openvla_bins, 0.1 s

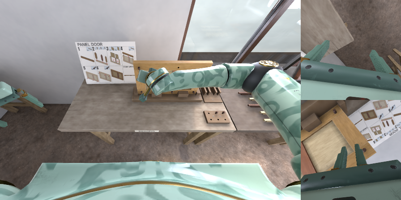R -25 -115 523, -28 -27 92, -91 -23 -34, 22. L -496 51 390, 0 57 82, -71 59 -40, 108. Base. Head 0 55. Camera 612, 0 -57 -82

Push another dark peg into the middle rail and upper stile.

142 135 128 118 130 119 55 128 128 128 128 128 128 250 128 128 128 128 128
